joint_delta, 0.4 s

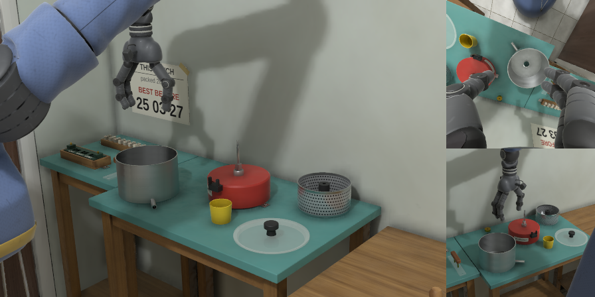R joints 128 23 -116 114 -66 27 81, 666 -41 284, 0 1 -100, -13 99 1, 97, tips 0 -65 177, 15 55 178, -15 55 178. Torso joints 652. Camera -559 -1104 684, 79 53 -32, 55 -84 -3

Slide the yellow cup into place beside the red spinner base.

R488581445553511441413486t500508500i500492500m500492500
